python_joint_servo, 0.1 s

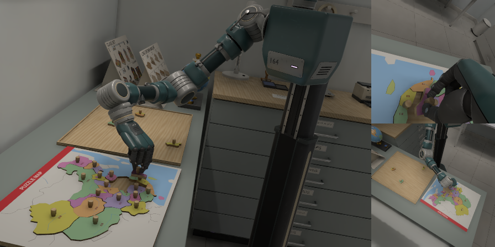R joints 35 21 -26 71 69 -96 -85, 524 -104 71, -2 0 -100, -28 96 1, 2, tips 16 35 124, 16 58 125, 6 45 64, -10 42 58, -21 42 52. Torso joints 778. Base. Camera 1080 677 564, -63 -70 -33, -76 63 14
arm.servo_j([0.609, 0.364, -0.459, 1.247, 1.199, -1.679, -1.491])
arm.gripper.move(0.002)
arm.move_thumb(0.016, 0.035, 0.124)
arm.move_index(0.016, 0.058, 0.125)
arm.move_middle(0.006, 0.045, 0.064)
arm.move_ring(-0.010, 0.042, 0.058)
arm.move_little(-0.021, 0.042, 0.052)
torso.move(0.778)
base.move(0.000, 0.000, 0.000)

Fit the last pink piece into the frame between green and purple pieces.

arm.servo_j([0.601, 0.360, -0.461, 1.227, 1.192, -1.660, -1.509])
arm.gripper.move(0.000)
arm.move_thumb(0.016, 0.041, 0.122)
arm.move_index(0.017, 0.053, 0.124)
arm.move_ring(-0.010, 0.041, 0.058)
